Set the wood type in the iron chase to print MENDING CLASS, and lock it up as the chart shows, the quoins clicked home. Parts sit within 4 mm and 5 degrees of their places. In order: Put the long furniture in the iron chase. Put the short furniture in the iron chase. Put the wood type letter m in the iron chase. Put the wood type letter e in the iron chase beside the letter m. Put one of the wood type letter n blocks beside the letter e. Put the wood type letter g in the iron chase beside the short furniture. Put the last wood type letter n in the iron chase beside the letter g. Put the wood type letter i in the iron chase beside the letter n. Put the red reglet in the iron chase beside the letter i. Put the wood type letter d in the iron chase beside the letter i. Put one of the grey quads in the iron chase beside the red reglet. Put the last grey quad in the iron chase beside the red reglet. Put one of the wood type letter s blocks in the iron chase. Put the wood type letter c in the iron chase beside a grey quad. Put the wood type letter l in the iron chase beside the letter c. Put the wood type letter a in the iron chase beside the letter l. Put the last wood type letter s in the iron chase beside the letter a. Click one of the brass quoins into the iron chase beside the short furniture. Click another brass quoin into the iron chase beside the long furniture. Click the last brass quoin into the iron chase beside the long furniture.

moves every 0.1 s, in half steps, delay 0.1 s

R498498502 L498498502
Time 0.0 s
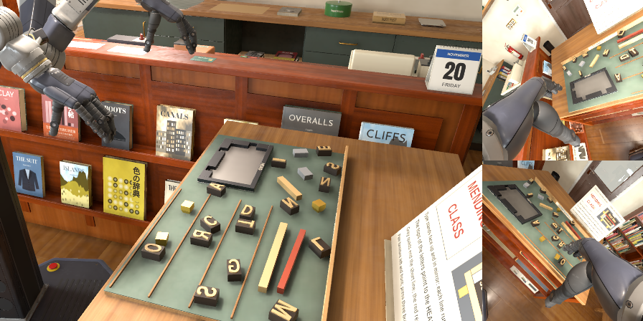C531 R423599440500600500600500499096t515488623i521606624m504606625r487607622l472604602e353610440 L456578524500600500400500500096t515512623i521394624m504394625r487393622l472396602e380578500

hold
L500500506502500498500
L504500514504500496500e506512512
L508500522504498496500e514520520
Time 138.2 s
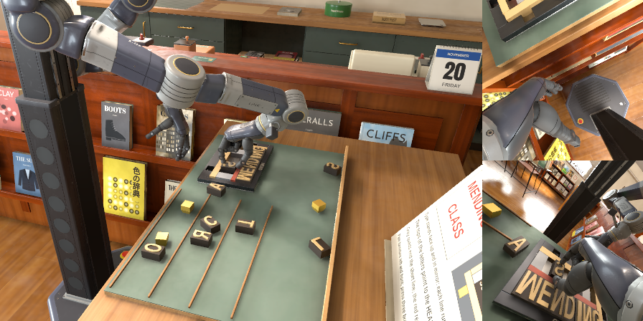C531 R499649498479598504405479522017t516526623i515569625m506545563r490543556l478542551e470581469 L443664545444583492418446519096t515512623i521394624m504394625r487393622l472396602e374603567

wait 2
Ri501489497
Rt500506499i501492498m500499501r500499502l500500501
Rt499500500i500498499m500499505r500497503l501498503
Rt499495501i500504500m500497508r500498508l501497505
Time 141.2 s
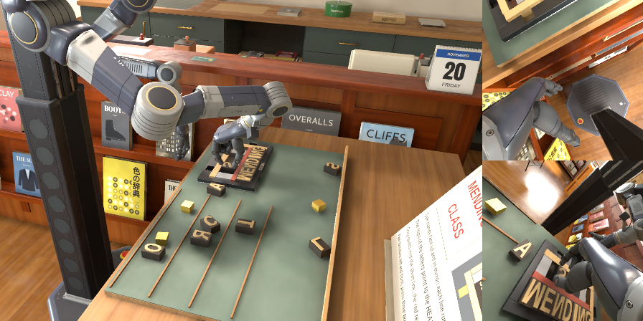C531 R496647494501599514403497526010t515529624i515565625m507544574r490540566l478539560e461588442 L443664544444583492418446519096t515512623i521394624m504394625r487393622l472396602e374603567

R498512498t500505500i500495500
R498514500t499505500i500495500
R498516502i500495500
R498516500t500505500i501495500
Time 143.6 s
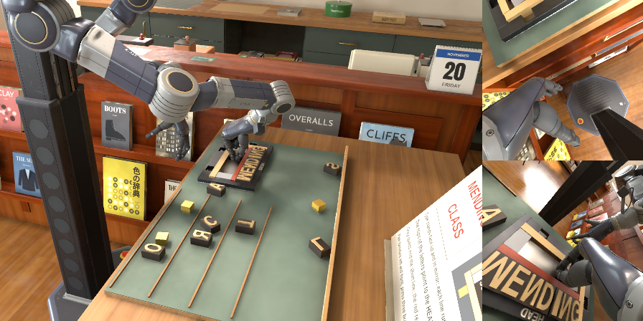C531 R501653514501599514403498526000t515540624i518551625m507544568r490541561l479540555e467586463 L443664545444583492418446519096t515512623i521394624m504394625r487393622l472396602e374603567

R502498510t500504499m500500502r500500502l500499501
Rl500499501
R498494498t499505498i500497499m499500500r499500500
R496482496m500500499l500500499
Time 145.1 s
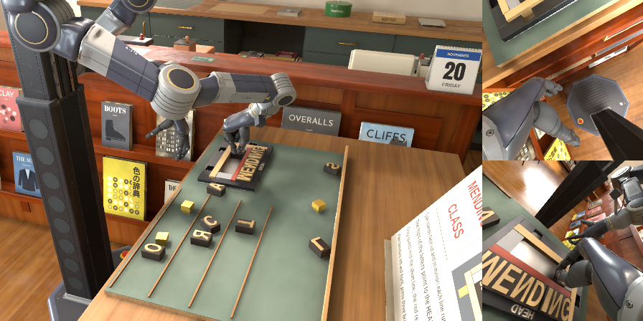C531 R502649514501599514403498526000t514539624i518550625m506544571r490541563l479540557e468585462 L443664545444583492418446519096t515512623i521394624m504394625r487393622l472396602e374603567

Rt500503498
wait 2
R498492500t501505499i501500500m500500499r500500499l500500499
R498482496500502500500t500501500i500505501m499500500l500500499
R494476482502504500500t500487501i498520503m500500502r500500501l500500501e500494468
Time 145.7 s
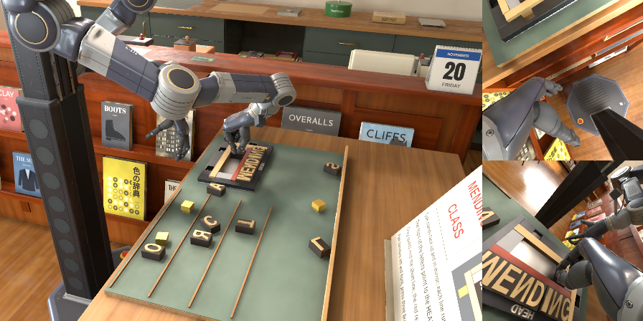C531 R502647514501599514403498526000t514539624i518550625m506544571r490541563l479540557e468584461 L443664545444583492418446519096t515512623i521394624m504394625r487393622l472396602e374603567

R489476462502508500500t500475500i498529502m500500503
R485482426504516498500t500474500i497529500m500500503
R480488394506524498500r500500502l500500502
R476490376506528500500t500494500m500500501e436526389
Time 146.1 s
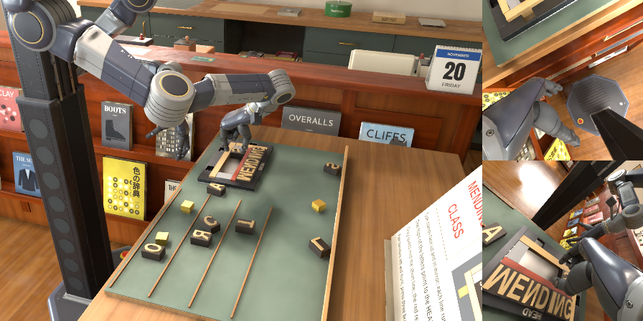C531 R500643503504599516406498535030t514516624i516577627m506543574r490541564l479540558e461588443 L443664545444582492418446519096t515512623i521394624m504394625r487393622l472396602e374603567

R474494372506528500500i500502499e428520399
R474498374504528498500e423518411
R476500376504528498500i500499500e421516425
R476502374504528498500t501501500i500499500e421512439
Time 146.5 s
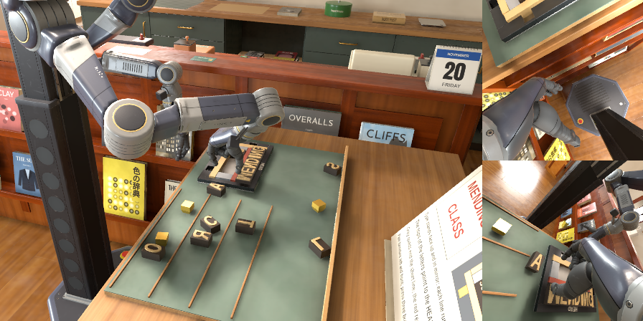C531 R495642475509598519416498554035t514513624i516581626m506543574r490541566l479539560e443592422 L443664544444583492418446519096t515512623i521394624m504394625r487393622l472396602e374603567

R476506374504528498500e423508449
R476508378504526496500e431506459
R478512388504524496500t500501500i499499500e442504469
R485518418502518498500
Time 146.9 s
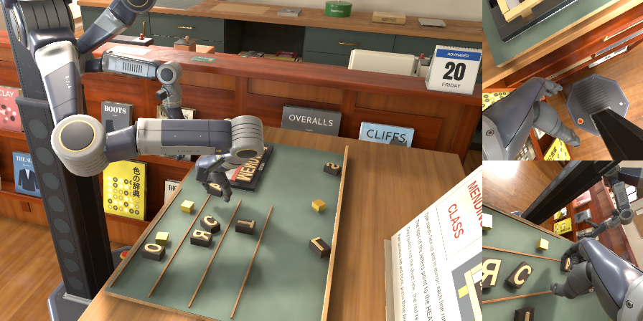C531 R490644447516597520429497570034t515513624i515580626m506543574r490541566l479539560e427594413 L443664544444583492418446519096t515512623i521394624m504394625r487393622l472396602e374603567

R489522452500512500500i500499500
R496514480
hold
hold
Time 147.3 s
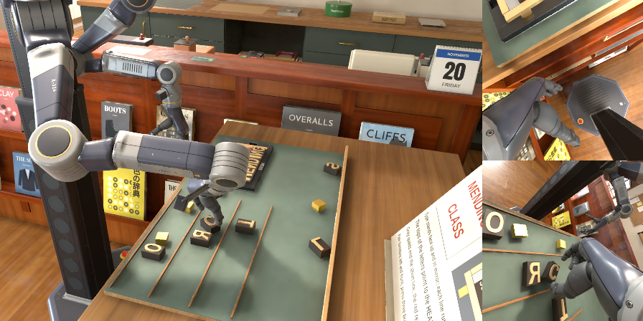C531 R488647437518596520435497576033t515514624i515579626m506543574r490541566l479539560e425594412 L443664544444583492418446519096t515512623i521394624m504394625r487393622l472396602e374603567

hold
hold
hold
hold
R500498504
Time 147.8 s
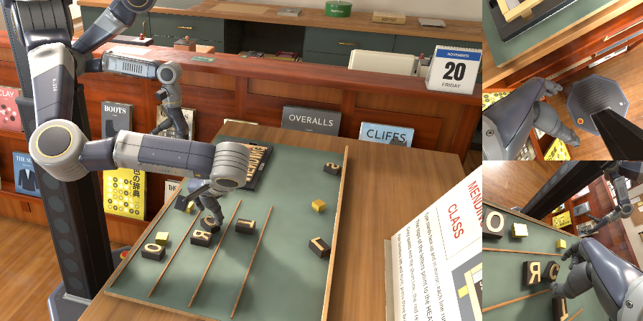C531 R488647437518596519435497576033t515514624i515579626m506543574r490541566l479539560e425594412 L443664544444583492418446519096t515512623i521394624m504394625r487393622l472396602e374603567

hold
hold
hold
R500512502
R500524502
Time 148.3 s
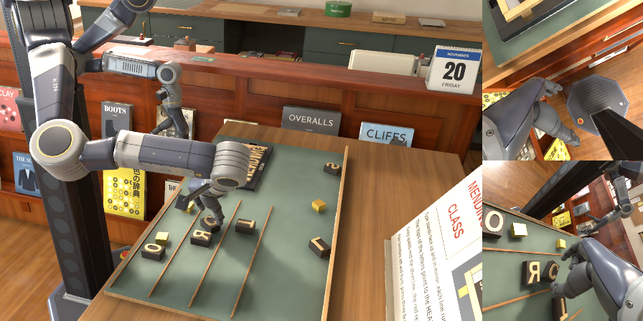C531 R488648438518596519435497576033t515514624i515579626m506543574r490541566l479539560e425595412 L443664544444583492418446519096t515512623i521394624m504394625r487393622l472396602e374603567

R498522502
R498514502
R498508502
hold
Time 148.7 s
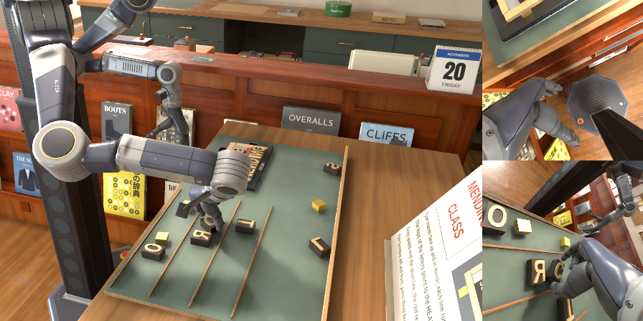C531 R488652438518596519435497576033t515514624i515579626m506543574r490541566l479539560e425596413 L443664544444583492418446519096t515512623i521394624m504394625r487393622l472396602e374603567

hold
hold
Rt500505500i500495500
hold
Ri500494500
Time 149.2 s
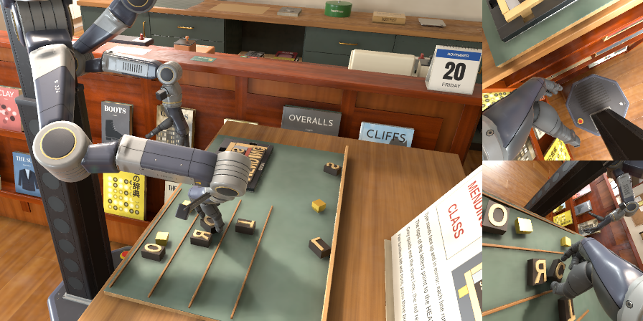C531 R488652438518596519435497576028t515517624i515576626m506543574r490541566l479539560e425596413 L443664544444583492418446519096t515512623i521394624m504394625r487393622l472396602e374603567

Rt500504500i500494500
Rt500504500i500494499
Rt500500499i500497499
Rt500504499i500494498m500500499l500500499
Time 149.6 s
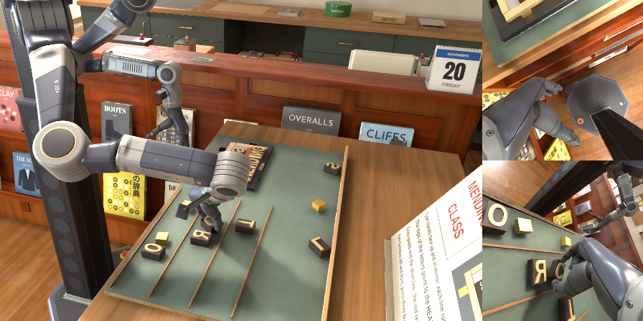C531 R488652438518596519435497576025t515518624i515572626m506543574r490541566l479539560e425596413 L443664544444583492418446519096t515512623i521394624m504394625r487393622l472396602e374603567

R500498502t501509498i501490498m500500497r500500497l500500497
Rt501513498i501489498
Rm500500497l501500497
R498494502m500500497r499500497l501501498
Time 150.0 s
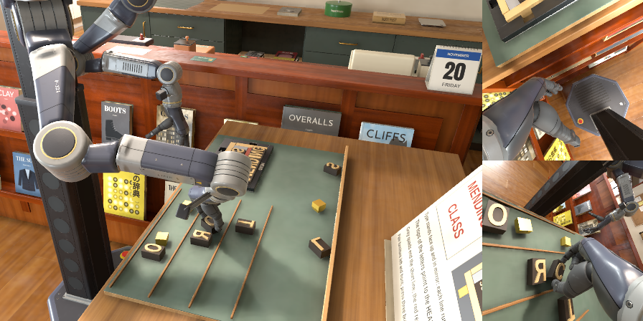C531 R489652438518596519435497576024t515519624i515571625m506544571r491541563l479540557e426596413 L443664544444583492418446519096t515512623i521394624m504394625r487393622l472396602e374603567

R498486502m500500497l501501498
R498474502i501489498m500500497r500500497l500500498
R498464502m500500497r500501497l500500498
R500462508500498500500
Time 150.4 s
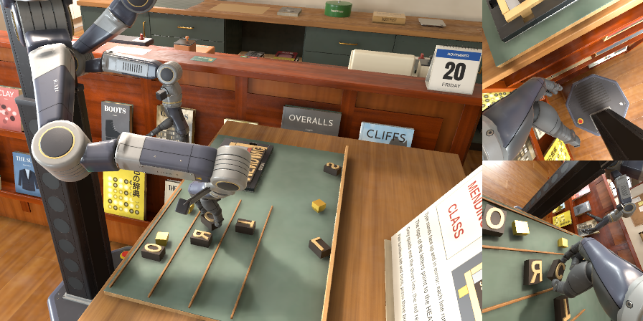C531 R488647438518596519435497576023t515519624i515571625m506544568r490541560l479540554e425595413 L443664544444583492418446519096t515512623i521394624m504394625r487393622l472396602e374603567

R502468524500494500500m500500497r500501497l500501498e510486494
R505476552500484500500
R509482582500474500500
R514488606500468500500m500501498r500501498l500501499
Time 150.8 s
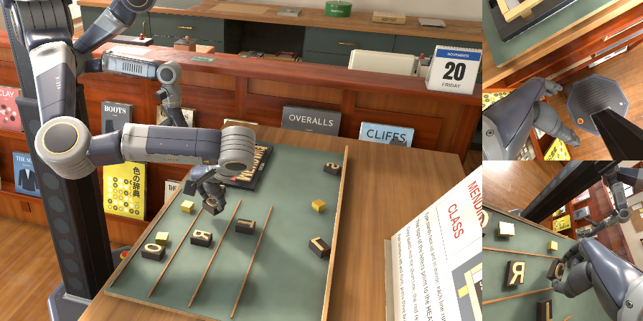C531 R490642448516596521426497567013t516526623i516564624m506544565r490542557l478541552e430593414 L443664544444583492418446519096t515512623i521394624m504394625r487393622l472396602e374603567

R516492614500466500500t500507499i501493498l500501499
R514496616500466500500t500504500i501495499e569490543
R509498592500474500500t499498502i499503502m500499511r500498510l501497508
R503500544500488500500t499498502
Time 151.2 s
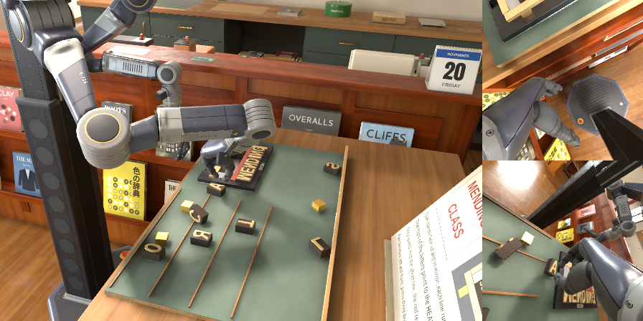C531 R493641472510597524412497548005t516532623i517559623m506544565r490542557l478541552e444592422 L443664545444583492418446519096t515512623i521394624m504394625r487393622l472396602e374603567

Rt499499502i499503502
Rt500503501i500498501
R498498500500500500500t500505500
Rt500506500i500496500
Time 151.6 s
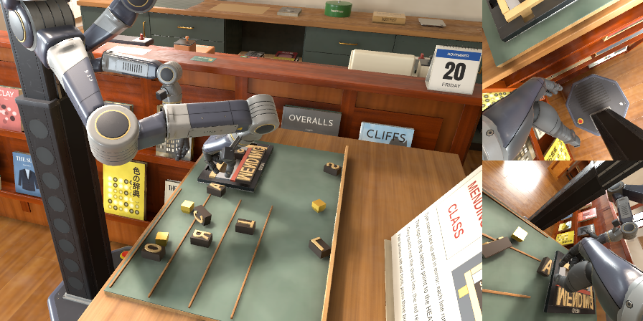C531 R493641473509597524412497547005t515532625i516561626m506543574r490540566l479539559e445592423 L443664544444583492418446519096t515512623i521394624m504394625r487393622l472396602e374603567

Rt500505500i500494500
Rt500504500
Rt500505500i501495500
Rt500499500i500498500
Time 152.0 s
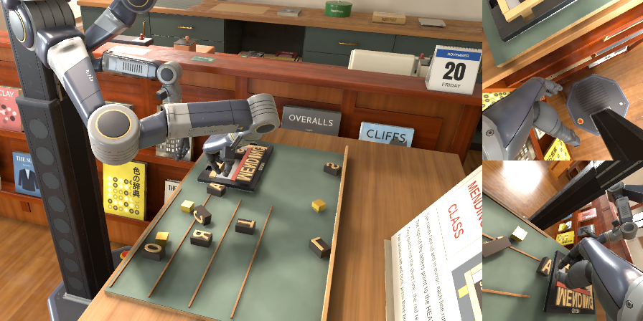C531 R493641473509597524412497547000t515538624i516555626m506543574r490540566l479539559e445592423 L443664544444583492418446519096t515512623i521394624m504394625r487393622l472396602e374603567

R494494488504504498500t500488500i499512500
R488490472512510496500t500479500i499521500
R479492444524520492500t500479500i499523500
R469500416534530485500
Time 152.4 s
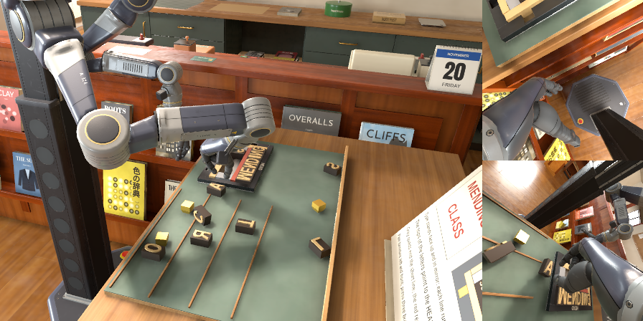C531 R491640466515594532416495554022t515521625i515572626m506543574r490540566l479539559e436595419 L443664545444582492418446519096t515512623i521394624m504394625r487393622l472396602e374603567

R462506401540536481500e380542474
R462512401538538479500e388538490
R471520424528530484500e420530503
R481526456518518490500
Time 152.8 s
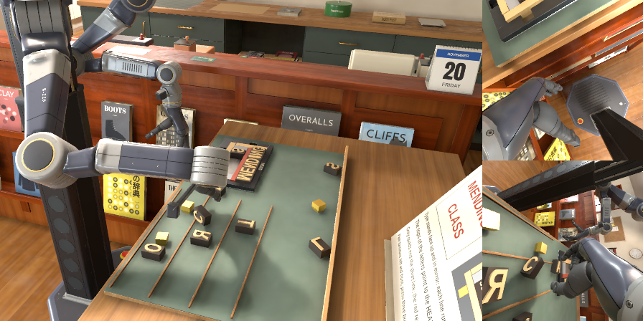C531 R484642447538579549431489572032t515515625i515579626m506543574r490540566l479539559e412604416 L443664544444583492418446519096t515512623i521394624m504394625r487393622l472396602e374603567

R492518480508508496500
R498506496
hold
R498500502500500500500
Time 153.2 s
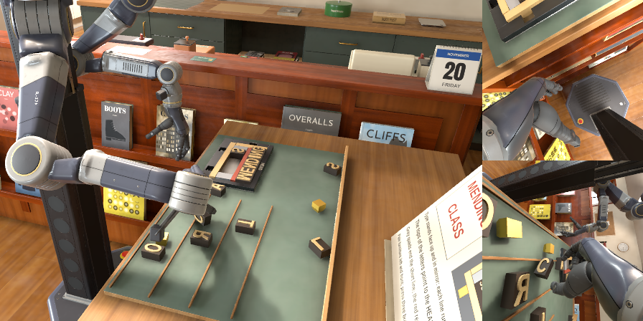C531 R484644444542576550434488574032t515514625i515579626m506543574r490540566l479539559e410605417 L443664544444583492418446519096t515512623i521394624m504394625r487393622l472396602e375603567

R498498502
R498498502
R500508502
R500522502500500502500
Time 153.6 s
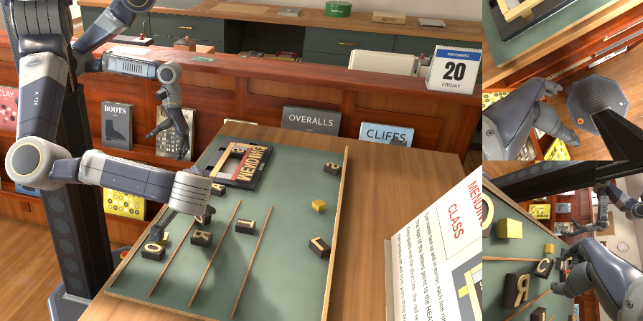C531 R484645444542576550434487574032t515514625i515579626m506543574r490540566l479539559e410605417 L443664544444583492418446519096t515512623i521394624m504394625r487393622l472396602e374603567

R498528504
R496526504500502502500
R496522504
R498518504
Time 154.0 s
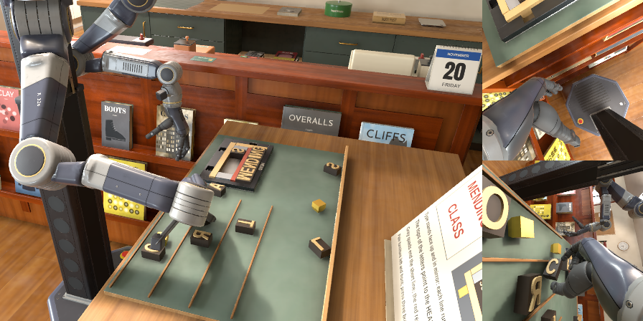C531 R483651444541576550435486574032t515514625i515579626m506543574r490540566l479539559e411606419 L443664544444583492418446519096t515512623i521394624m504394625r487393622l472396602e374603567

R498512504
R498504502
hold
hold
Rt500504500i500496500
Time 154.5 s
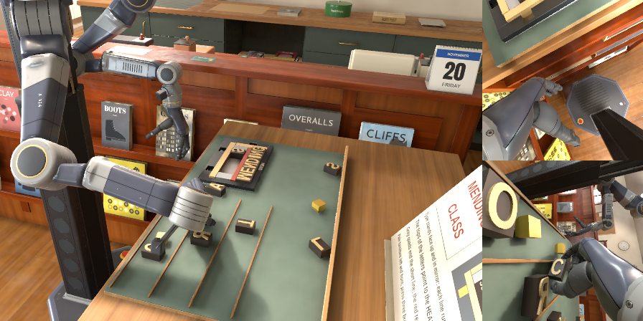C531 R483653444541576550435486574032t515514625i515579626m506543574r490540566l479539559e411607419 L443664544444583492418446519096t515512623i521394624m504394625r487393622l472396602e374603567

Rt500506500i500494500
Ri500494500
Rt500505500i500493500
Rt500499500
Rt500504499i501493498
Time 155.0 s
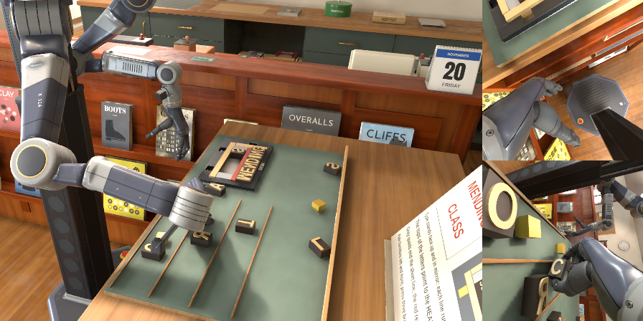C531 R483653444541576550435486574024t515519625i515573626m506543574r490540566l479539559e411607419 L443664544444583492418446519096t515512623i521394624m504394625r487393622l472396602e375603567

Rt500509498i501490497m500500497r500500497l500501498
Rt501514497i501489497l501500497
Rm500500497
R498492502t501513498m500500497r500500497l501500497
